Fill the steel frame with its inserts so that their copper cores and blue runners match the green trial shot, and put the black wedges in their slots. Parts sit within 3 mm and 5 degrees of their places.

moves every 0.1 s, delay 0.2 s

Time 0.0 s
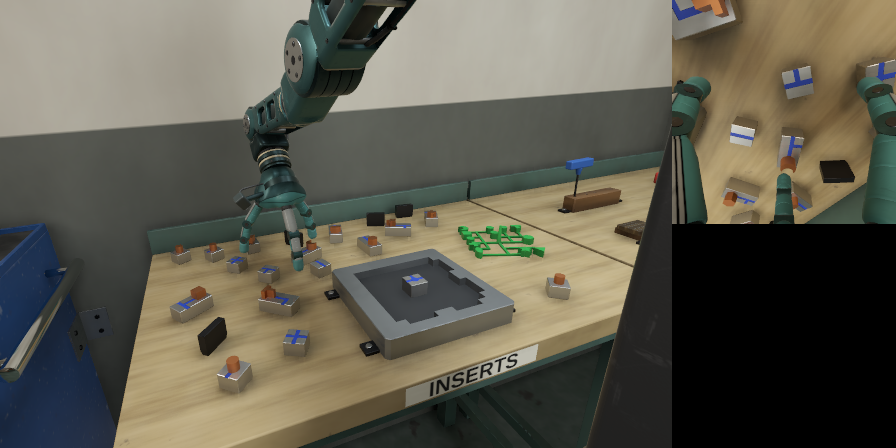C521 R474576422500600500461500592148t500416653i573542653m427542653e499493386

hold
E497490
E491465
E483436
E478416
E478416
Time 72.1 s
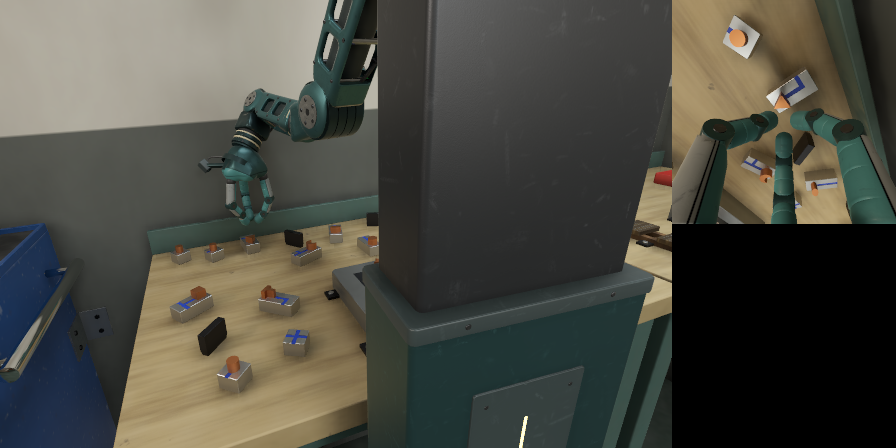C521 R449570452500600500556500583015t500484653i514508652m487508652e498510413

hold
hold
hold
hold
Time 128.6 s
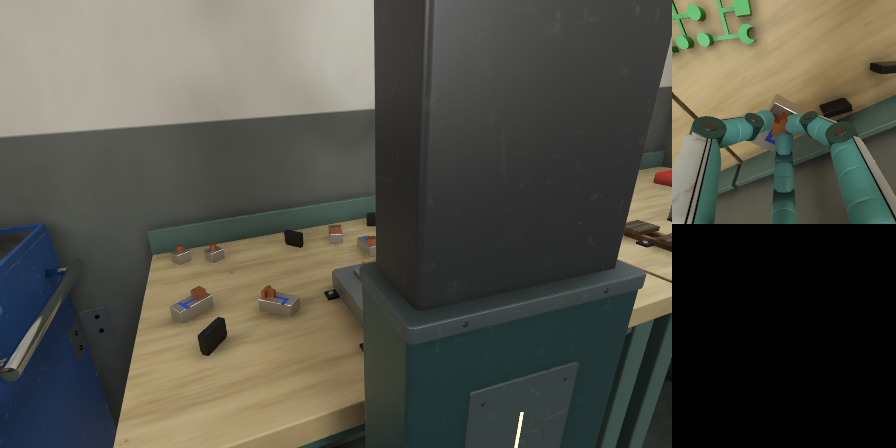C521 R570560489500600501434499575010t500480651i508505650m492505651e542493440

R522493513514543498500
R522493513514542500500
R521495510514543503500
R520496506513543505500
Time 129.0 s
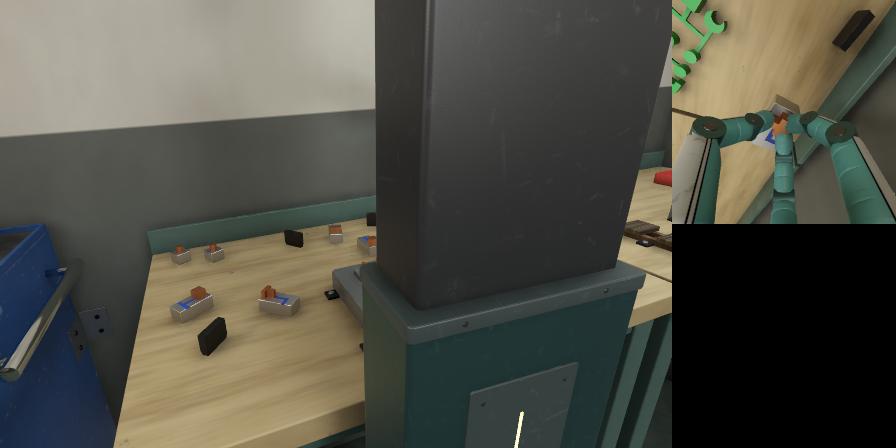C521 R580558496507598516490484598010t500480651i508505650m492505651e551484444

R518498499509543507500
R515498493506543509500
R510499485501543511500
R505502476495542513500m540476454
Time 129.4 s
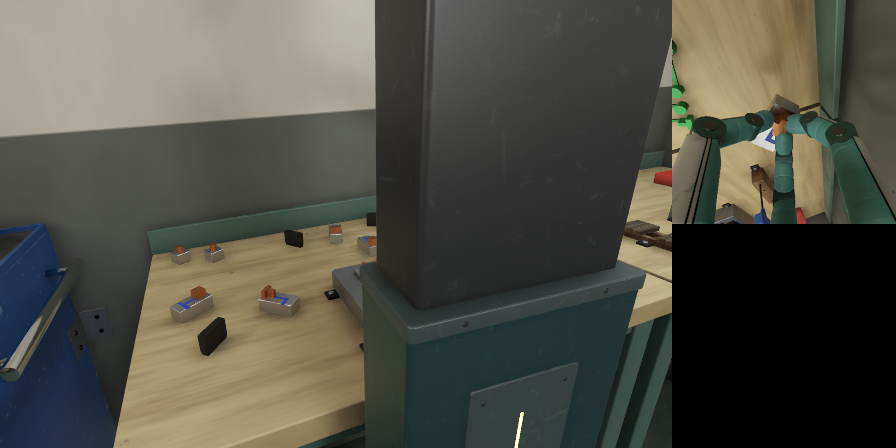C521 R589557498514596525553472580009t500480651i508505650m492505651e559484440

R501504471491541514500
R498505469488541514500
R498503471490540510500
R499501473494540506500
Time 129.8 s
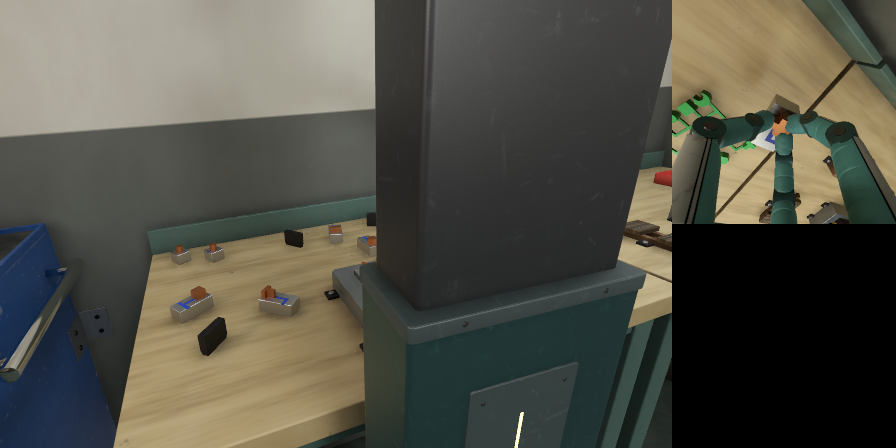C521 R590559487506599510594491533010t500480651i508505650m492505651e566486434

R495501470497537503500
R491499467499532501500
R486498463500528500500m540476454
R479498455500525500500m540476454
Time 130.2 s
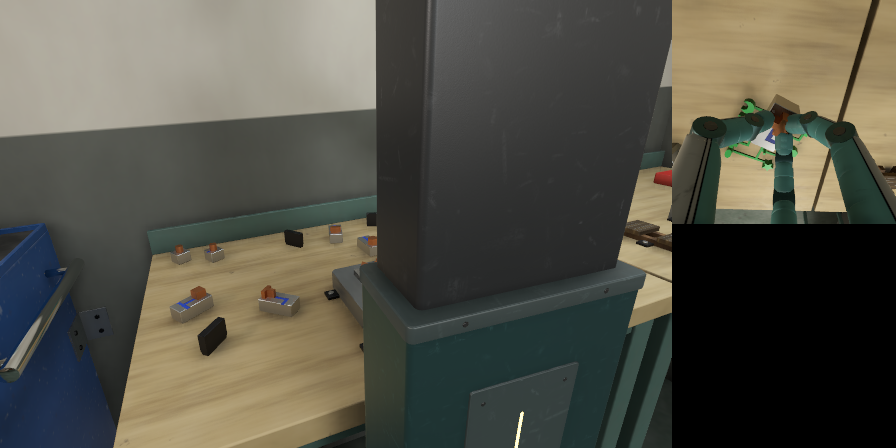C521 R588560474500600501597500477010t500480651i508505650m492505651e560504418

R473499448499524500500m540476454
R468498444499522500500m540476454
R466498442500521500500m540475454
R465498441500520500500m540475454
